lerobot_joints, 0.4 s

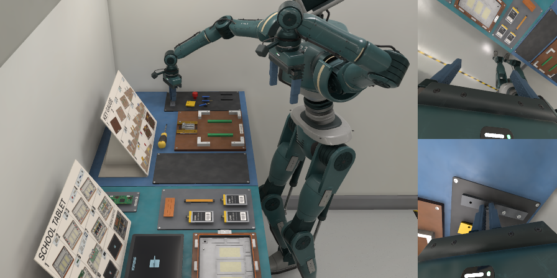R joints 65 69 -100 54 103 -59 -28, 402 -614 27, -1 0 -100, 17 -99 0, 9. L joints 160 61 -126 94 -58 115 -151, 360 379 521, 0 0 -100, 0 -100 0, 110. Torso joints 473. Base. Camera 960 1428 1109, -29 -80 -53, -94 34 0
{"right_j1.pos": 65.3, "right_j2.pos": 69.5, "right_j3.pos": -99.6, "right_j4.pos": 53.8, "right_j5.pos": 103.2, "right_j6.pos": -59.0, "right_j7.pos": -28.5, "right_grip.pos": 8, "left_j1.pos": 159.6, "left_j2.pos": 61.3, "left_j3.pos": -126.5, "left_j4.pos": 93.5, "left_j5.pos": -58.2, "left_j6.pos": 115.2, "left_j7.pos": -151.0, "left_grip.pos": 100, "t1.pos": 473.2, "forward.pos": 0.0, "left.pos": 0.0, "turn_left.pos": 0.0}

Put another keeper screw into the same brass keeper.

{"right_j1.pos": 66.7, "right_j2.pos": 70.8, "right_j3.pos": -99.3, "right_j4.pos": 55.7, "right_j5.pos": 102.0, "right_j6.pos": -60.2, "right_j7.pos": -27.5, "right_grip.pos": 0, "left_j1.pos": 159.7, "left_j2.pos": 61.4, "left_j3.pos": -126.5, "left_j4.pos": 93.6, "left_j5.pos": -58.2, "left_j6.pos": 115.2, "left_j7.pos": -150.9, "left_grip.pos": 100, "t1.pos": 473.2, "forward.pos": -0.1, "left.pos": 0.0, "turn_left.pos": 0.0}
